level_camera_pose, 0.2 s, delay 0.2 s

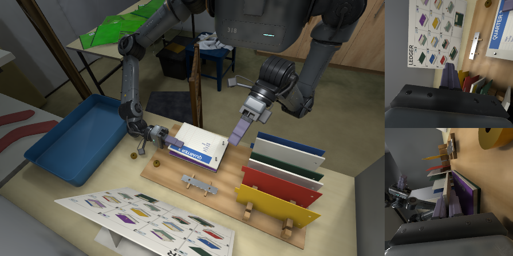R -96 647 444, 90 10 -43, -9 99 4, 10. L 84 445 317, -54 65 -54, 30 74 60, 0. Base. Camera 704, -6 77 64, 100 7 0
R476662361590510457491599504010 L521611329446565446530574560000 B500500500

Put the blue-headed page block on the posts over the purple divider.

R476663361589515458486599507000
